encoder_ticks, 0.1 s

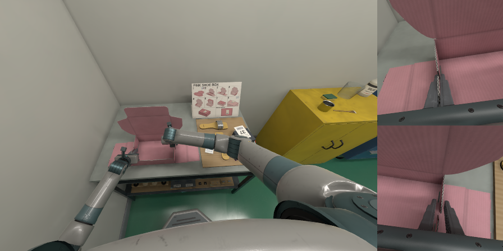R joints 46 9 -78 83 25 -82 76, 616 23 59, 38 -3 -93, -7 -100 0, 22. L joints 1 26 -20 95 6 -39 25, 621 305 23, 76 -6 -64, -8 -100 0, 2. Torso joints 915. Base. Head -8 50. Camera 127 -11 836, 64 -9 -77, -14 -99 0
2569,2154,1161,2992,2333,1120,2913,22,2056,2349,1822,3127,2118,1604,2332,2,915,0,0,2048,1956,2617

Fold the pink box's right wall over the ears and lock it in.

2590,2211,1194,3099,2381,1071,2911,13,2047,2337,1828,3100,2099,1648,2334,0,914,0,0,2048,1956,2617
